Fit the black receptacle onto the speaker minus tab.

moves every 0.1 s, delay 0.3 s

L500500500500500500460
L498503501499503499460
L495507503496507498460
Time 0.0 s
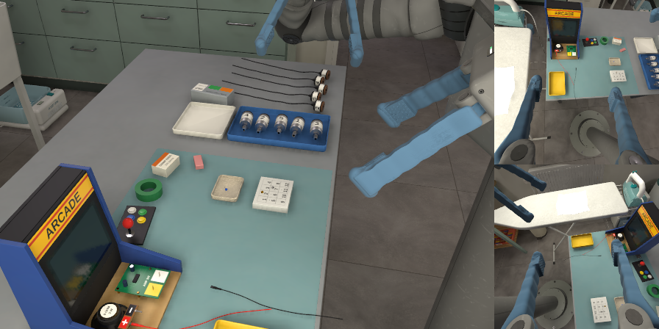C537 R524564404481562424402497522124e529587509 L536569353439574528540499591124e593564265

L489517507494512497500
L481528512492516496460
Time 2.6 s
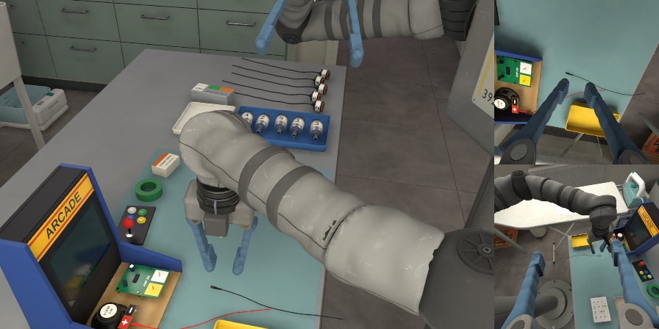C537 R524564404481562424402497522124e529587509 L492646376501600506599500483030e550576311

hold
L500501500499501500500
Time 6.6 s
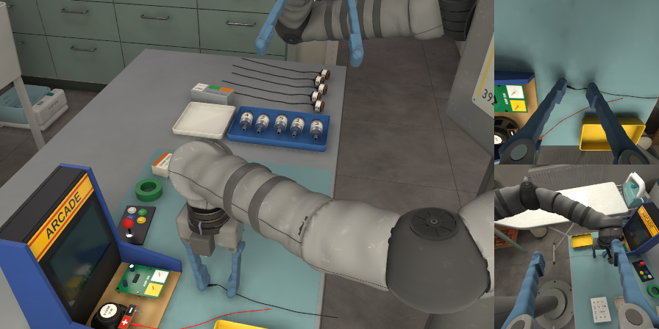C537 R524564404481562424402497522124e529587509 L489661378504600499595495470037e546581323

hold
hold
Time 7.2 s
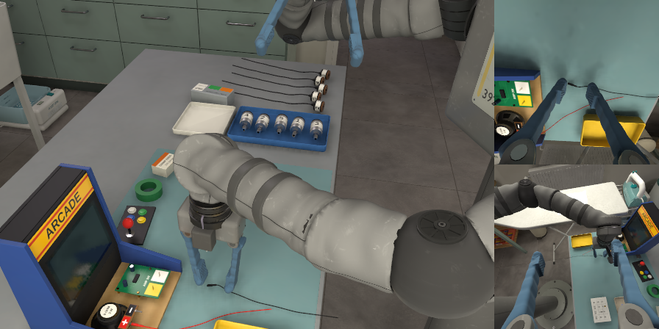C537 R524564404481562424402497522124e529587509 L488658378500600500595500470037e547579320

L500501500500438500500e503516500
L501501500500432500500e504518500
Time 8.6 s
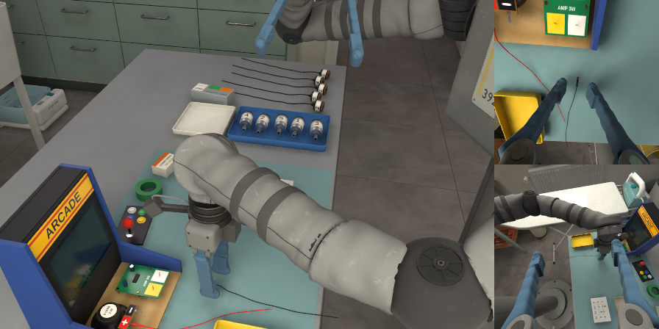C537 R524564404481562424402497522124e529587509 L488658378500600500530500595037e549589321

L495510502
L497510501500498500500
L498508501e502508504
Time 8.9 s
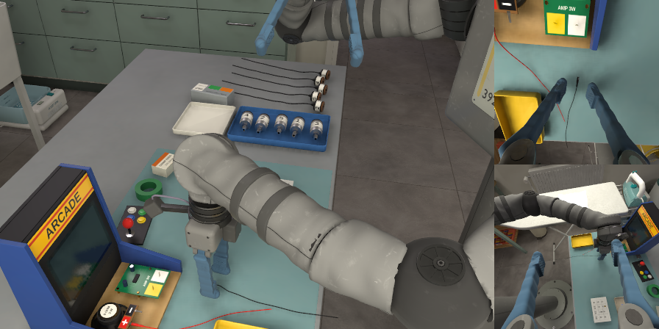C537 R524564404481562424402497522124e529587509 L488658378500600500530500595037e549589321

L499507500
L500506500
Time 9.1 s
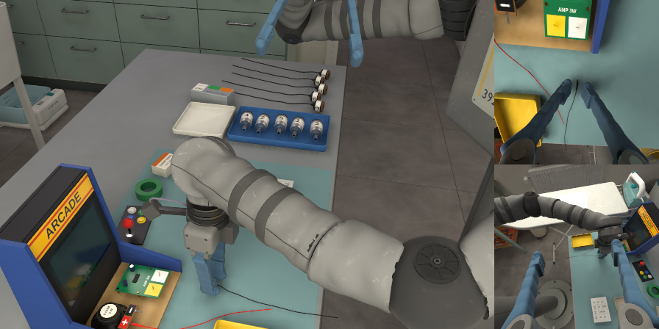C537 R524564404481562424402497522124e529587509 L487660378500600500529500596013e549590323

hold
L500503500
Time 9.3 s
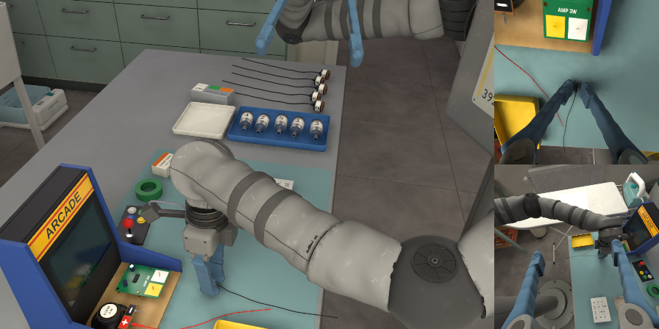C537 R524564404481562424402497522124e529587509 L487661378500600500528500596013e549591323

hold
L500503500500500500487
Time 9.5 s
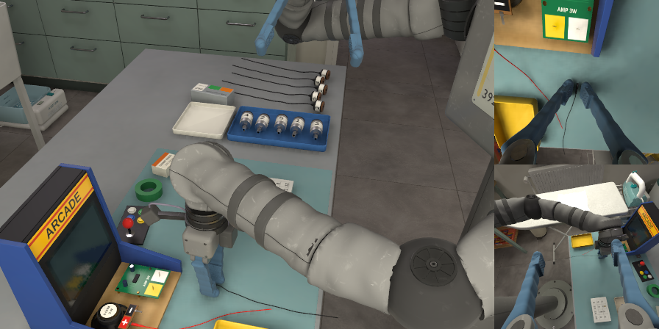C537 R524564404481562424402497522124e529587509 L486662379500600500528500596013e549592324

hold
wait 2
L500503500
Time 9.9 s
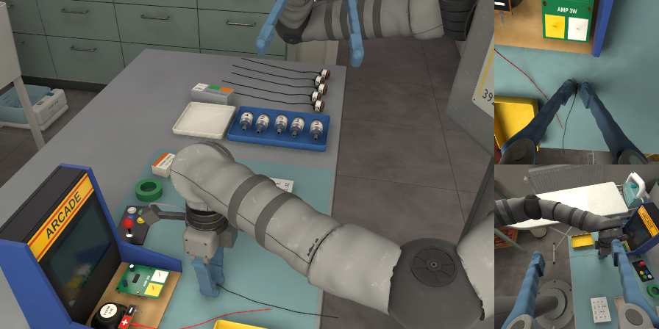C537 R524564404481562424402497522124e529587509 L486662379500600500528500596013e549592324

hold
hold
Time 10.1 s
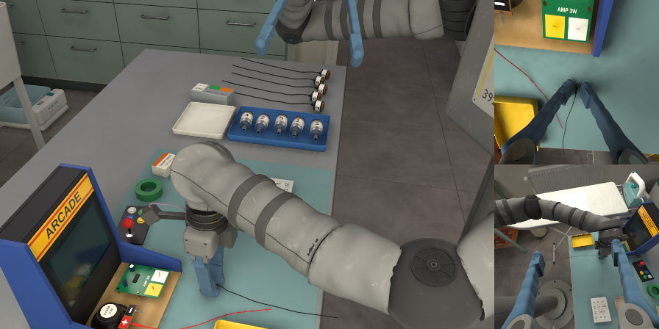C537 R524564404481562424402497522124e529587509 L486662379500600500528500596007e549592324

hold
L499497499501500504500e502498490
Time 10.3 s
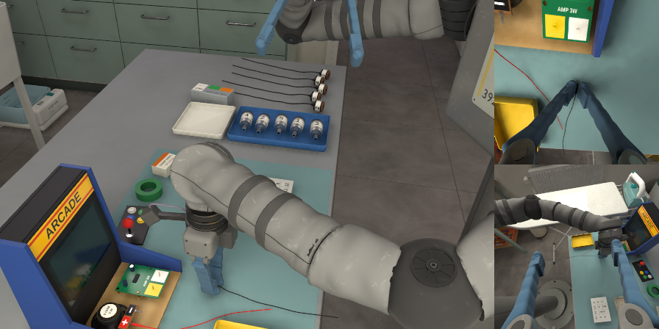C537 R524564404481562424402497522124e529587509 L486662379500600500528500596003e549592324

L497492498502499508500e504495480
L490484491503498513500
L483478483505498516500
L472479472505498517500
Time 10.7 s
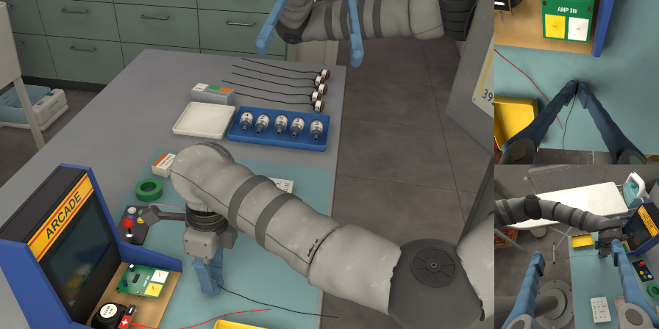C537 R524564404481562424402497522124e529587509 L486662379499600500528500596003e549592323

L465484465505498518500
L461492462505497518500
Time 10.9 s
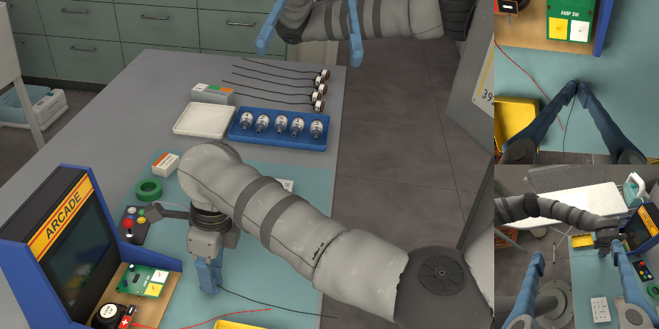C537 R524564404481562424402497522124e529587509 L485660377491600502527501596003e551591316

L460497464505497519500e517507472
L464502471505497519500e517510476
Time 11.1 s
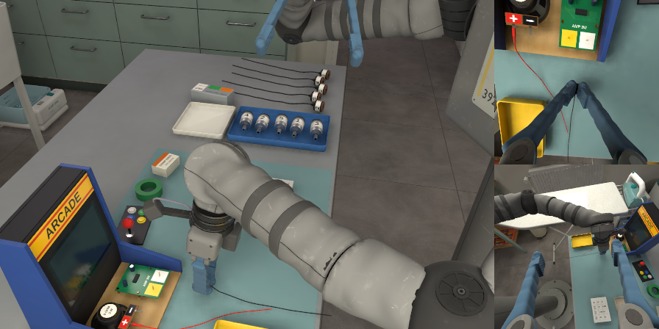C537 R524564404481562424402497522124e529587509 L481656373481598504526500597003e554591311

L468503479505497519500
L476504488504498514500
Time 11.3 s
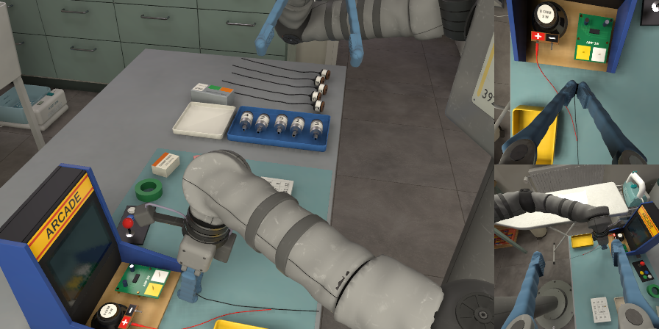C537 R524564404481562424402497522124e529587509 L474655367472596507524500597003e556593307

L483504494502499509500
L490503497
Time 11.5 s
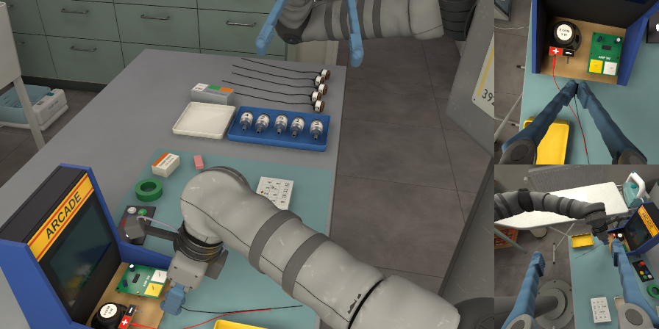C537 R524564404481562424402497522124e529587509 L470655363465593508523500597003e558593305

hold
L499501500500500501500
